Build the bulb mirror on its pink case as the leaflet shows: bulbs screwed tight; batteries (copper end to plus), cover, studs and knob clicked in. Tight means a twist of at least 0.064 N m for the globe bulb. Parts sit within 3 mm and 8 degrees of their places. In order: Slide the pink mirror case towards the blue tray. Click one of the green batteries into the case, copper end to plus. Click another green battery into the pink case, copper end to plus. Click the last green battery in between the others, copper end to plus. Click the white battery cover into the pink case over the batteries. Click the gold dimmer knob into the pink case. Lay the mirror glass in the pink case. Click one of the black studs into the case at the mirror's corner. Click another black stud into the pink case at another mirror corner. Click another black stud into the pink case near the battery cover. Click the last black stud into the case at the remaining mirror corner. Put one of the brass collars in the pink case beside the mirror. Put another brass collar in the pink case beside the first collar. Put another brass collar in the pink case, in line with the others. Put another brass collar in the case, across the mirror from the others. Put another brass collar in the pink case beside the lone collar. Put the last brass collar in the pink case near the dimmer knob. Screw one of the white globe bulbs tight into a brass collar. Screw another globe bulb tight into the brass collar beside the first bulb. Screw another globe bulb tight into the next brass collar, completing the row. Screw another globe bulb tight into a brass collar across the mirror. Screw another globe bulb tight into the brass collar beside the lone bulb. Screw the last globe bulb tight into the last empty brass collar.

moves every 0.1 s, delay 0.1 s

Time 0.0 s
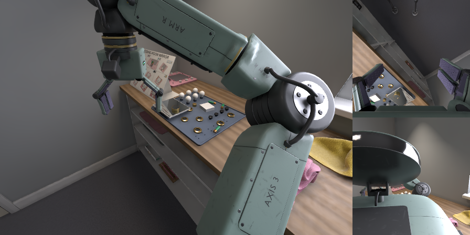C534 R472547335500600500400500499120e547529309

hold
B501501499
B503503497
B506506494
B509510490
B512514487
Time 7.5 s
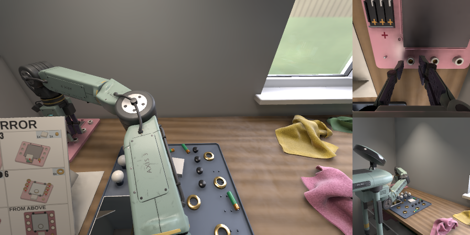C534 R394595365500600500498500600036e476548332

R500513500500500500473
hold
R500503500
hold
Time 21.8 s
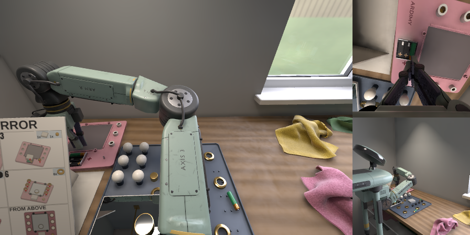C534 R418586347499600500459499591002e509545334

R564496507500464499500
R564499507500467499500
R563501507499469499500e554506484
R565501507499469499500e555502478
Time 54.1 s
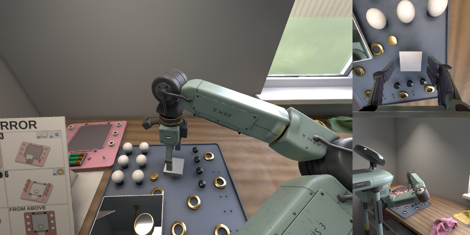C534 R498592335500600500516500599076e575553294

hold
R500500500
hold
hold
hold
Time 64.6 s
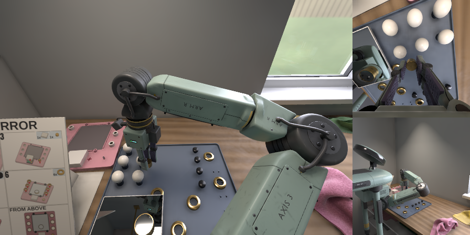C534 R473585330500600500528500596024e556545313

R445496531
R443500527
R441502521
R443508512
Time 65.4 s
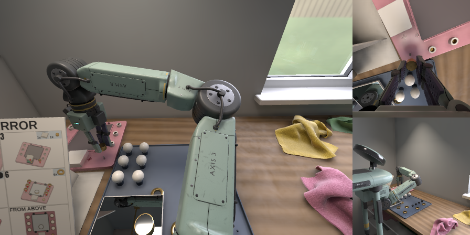C534 R434589343501600500528500596024e522541330

R499508500
hold
hold
hold
R500507500
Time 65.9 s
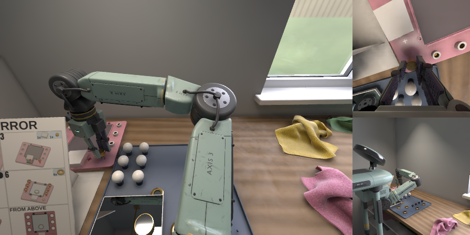C534 R433593343500600500528500596024e522542330

R500513500
R500514500
R500512500
R500510500
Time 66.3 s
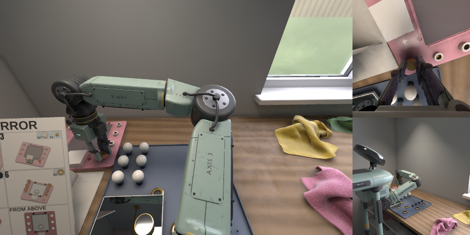C534 R433597343500600500528500596024e522544331

R500509500
R500508500
R500511500
hold
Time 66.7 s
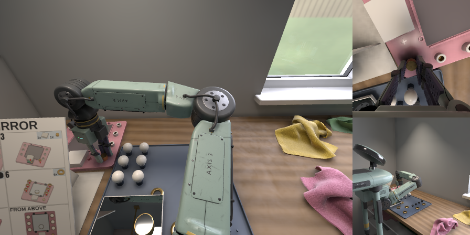C534 R433599343500600500529500596024e522545332

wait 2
R500507501
hold
R500503501
R500499501
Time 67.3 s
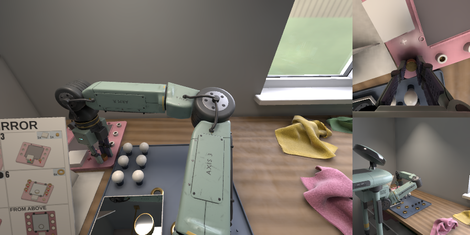C534 R433600343500600500529500596024e522546332

R500498501
hold
hold
R500500500
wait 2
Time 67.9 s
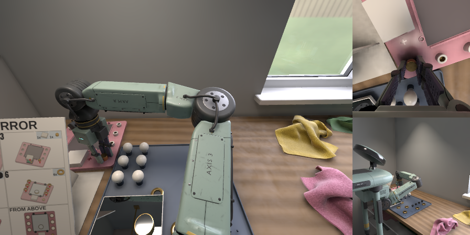C534 R433600343500600500528500596024e522545331

hold
R500500499500500500510
hold
R500500500
hold
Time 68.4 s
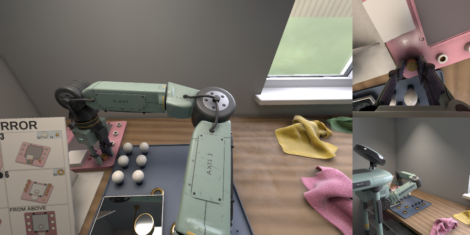C534 R433600343500600500528500596034e522545331

hold
hold
R500485500e498506503
R502469500e497504502
R508454499e502492496
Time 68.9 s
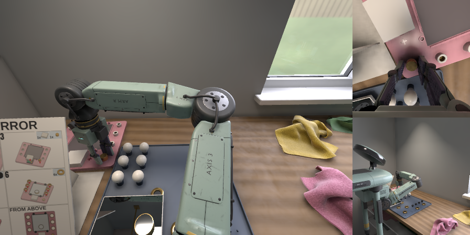C534 R433596343500600500528500596034e522547332

R519449498
R536457495
R551475492
R559490487
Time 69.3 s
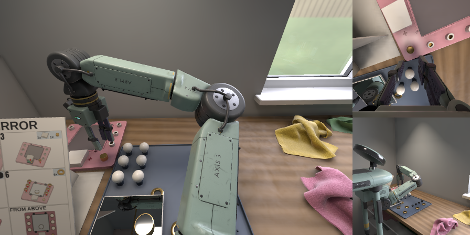C534 R441579342500600500528500596034e527541328

R561497480e556502470
R557501471
R554501465
R543501467
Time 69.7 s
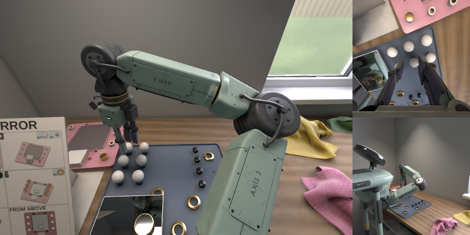C534 R468576332499600501528499596034e555544313

R532501473
R518501484
R508501494
R501501499
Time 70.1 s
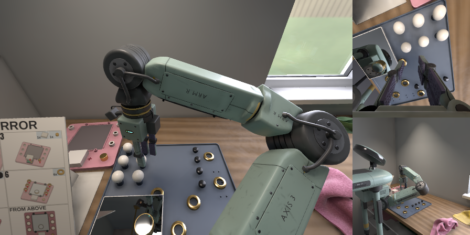C534 R479576323499600501528499596034e563546307

hold
B499500500
B490502502
B476505506
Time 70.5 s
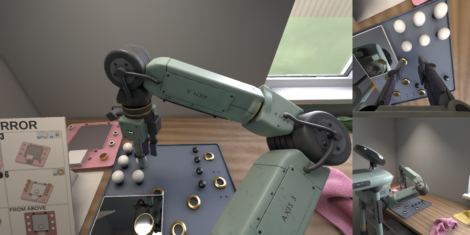C534 R479577323500600500528500596034e563546307

B462508509
B458509510
B465508508
B482504504
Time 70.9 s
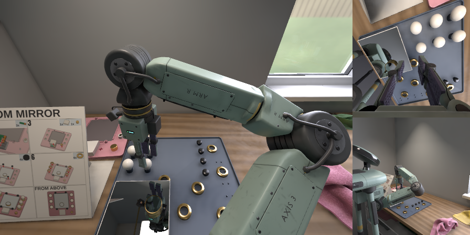C534 R479577323500600500528500596034e563546307

hold
hold
hold
hold
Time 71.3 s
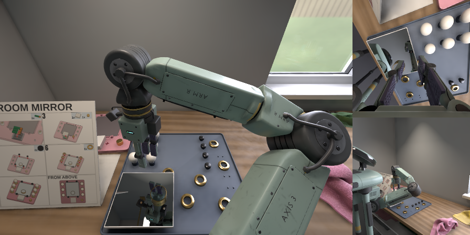C534 R479577323500600500528500596034e563546307

hold
R504502493500518500526
R508504485500535500500
R511505480500544500500
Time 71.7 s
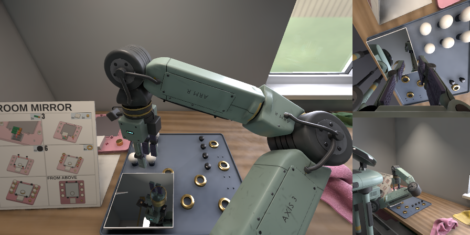C534 R480577321500600500544500590037e565542301

R511506481500544500500e514481464
R511507482500545500500e512492473
R510507483500545500500e511501482
R508508485500545500500e510502484
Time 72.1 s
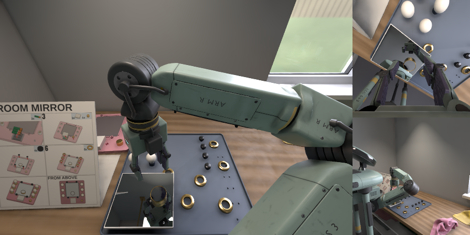C534 R485580313500600501589500547060e570538290

R507511487499541500500e509505489
R506518489499526500500e509511495
R505523492e509514499
R503517495500501500500
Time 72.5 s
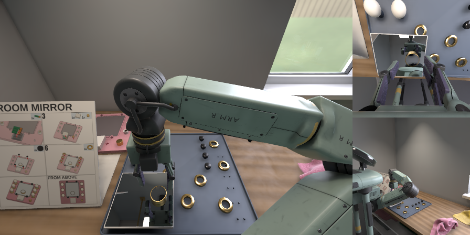C534 R487586308500600500600500501060e574541286

hold
hold
hold
hold
hold
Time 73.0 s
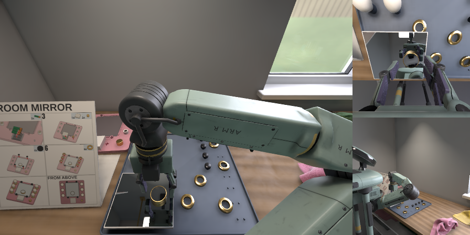C534 R488589307500600500600500501060e575542286

hold
R500511500500501500500
R500521500
R500522500
R500514500500500500460
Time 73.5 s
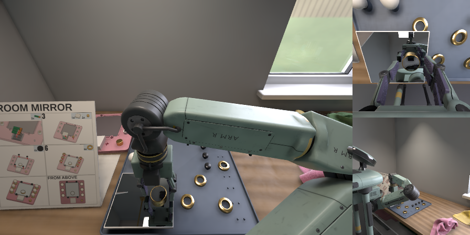C534 R488594307500600500600500501060e575543286

R500506500500500500460
R500502500500500501460
R500500500500500500460
R500500500500500500460
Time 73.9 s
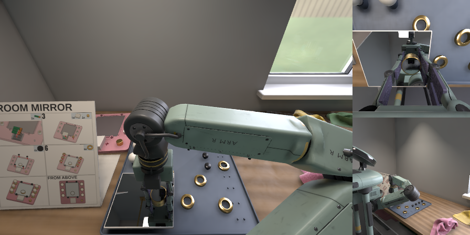C534 R488597307500600500600500501045e576545287

R500500500500500500490
R500500500500500500490
R500500500500500500490
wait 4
R500485502500503500500
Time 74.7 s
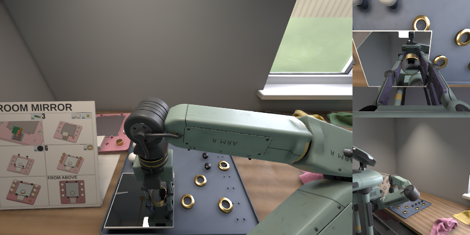C534 R488597307500600500600500500045e576545287

R501470508500508500500
R504463525500515500500
R507465544500521500500e491493510
R510475559500524500500e490499519
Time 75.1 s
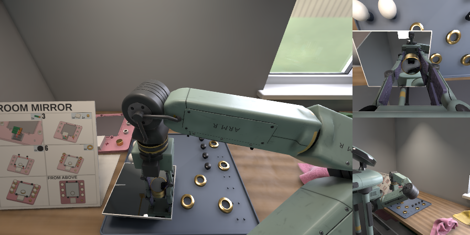C534 R489587311500600500599500490045e574540285

R509487565501523500500e488497520
R504495569501522500500e483496526
R494499568502521500500e477503537
R479501563502522500500e468501542
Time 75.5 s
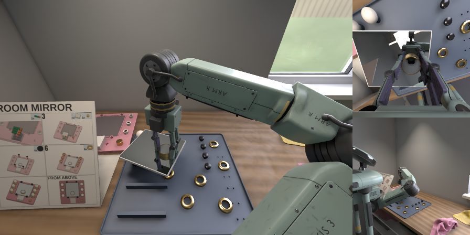C534 R492580337500600499591500458045e568539294

R464500556502523500500e460504548
R450499548502525500500e452501547
R443500538501525500500e448498541
R438500531501524500500e445503539
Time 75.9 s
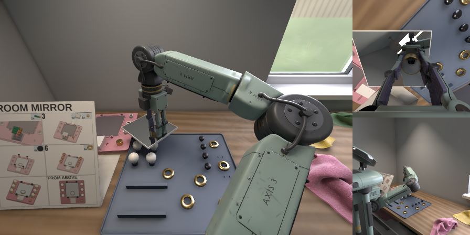C534 R479580361500600499571499430045e552540313

R435499525502522500500e443504534
R433501522502521501500
R432500520502520501500
R432501519501520501500
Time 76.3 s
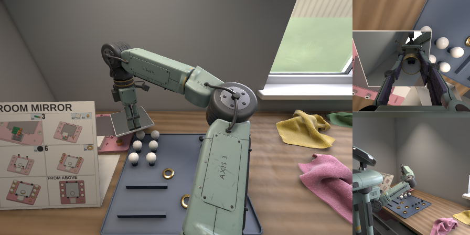C534 R453581372501600499545499411045e528540327

R432502518501520501500
R437508517502520501500
R445514515502518500500
R460522511502511500500
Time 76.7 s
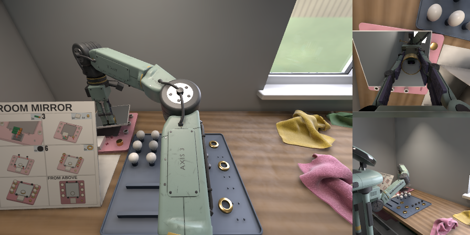C534 R426582380500600499517498401045e500541332

R475526506
R488519503
hold
hold
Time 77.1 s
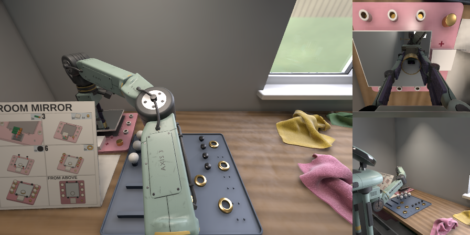C534 R414591383500600500507500400045e488546333

hold
hold
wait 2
R501507500
R501514501
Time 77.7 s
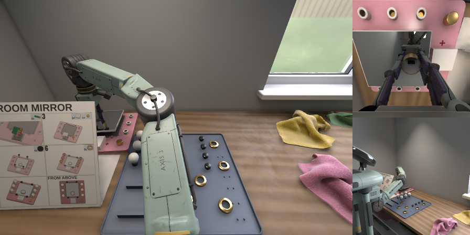C534 R414591383500600500508500400045e488546334

R501516501
R500511500
R500508499
R500507500
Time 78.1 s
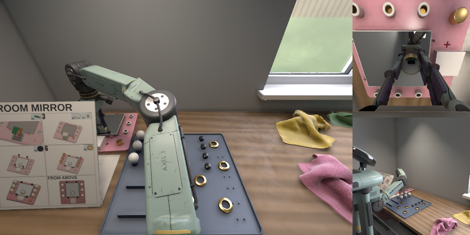C534 R414597383500600500508500400045e489549335

hold
hold
R500502500500500500511
hold
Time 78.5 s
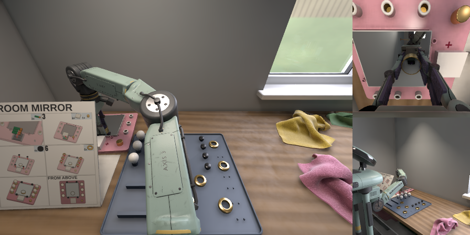C534 R414599383500600500508500400045e490549335

hold
hold
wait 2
R500499500
R500494500e500495501
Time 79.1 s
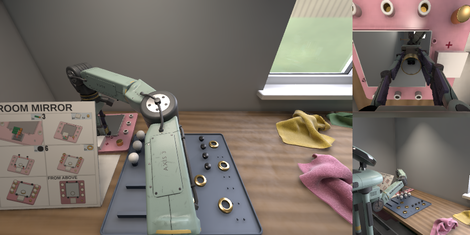C534 R414599383500600500508500400056e490549335

R500485500e500487501
R500477500e500479500
R500473500e499476499
R500473500e499475499
